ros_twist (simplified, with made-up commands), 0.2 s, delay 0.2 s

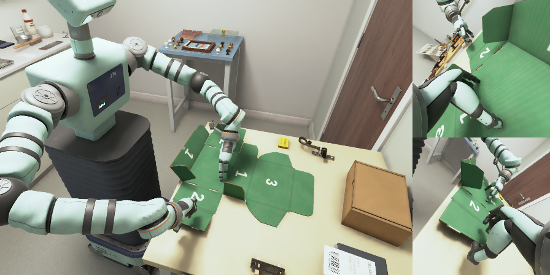R 512 -257 32, 8 10 -99, 25 96 12, 29, tips 13 11 91, 13 68 91, 5 37 63. L 550 -7 11, 0 -1 -100, -17 99 -1, 61, tips 13 11 102, 13 -87 104, 5 -37 63. Base. Camera 700 -617 677, -26 73 -63, 94 35 1

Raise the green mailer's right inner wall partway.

right_twist: {linear: {x: -0.002, y: 0.020, z: -0.065}, angular: {x: 0.00, y: 0.00, z: 0.00}}
right_gripper: {position: 0.029}
right_thumb: {thumb_x: 0.000, thumb_y: 0.000, thumb_z: 0.000}
right_index: {index_x: 0.000, index_y: 0.000, index_z: 0.000}
right_middle: {middle_x: 0.000, middle_y: 0.000, middle_z: 0.000}
left_twist: {linear: {x: 0.000, y: 0.000, z: 0.000}, angular: {x: 0.00, y: 0.00, z: 0.00}}
left_gripper: {position: 0.046}
left_thumb: {thumb_x: 0.000, thumb_y: 0.000, thumb_z: 0.000}
left_index: {index_x: 0.000, index_y: 0.000, index_z: 0.000}
left_middle: {middle_x: 0.000, middle_y: 0.000, middle_z: 0.000}
cmd_vel: {linear: {x: 0.000, y: 0.000}, angular: {z: 0.00}}
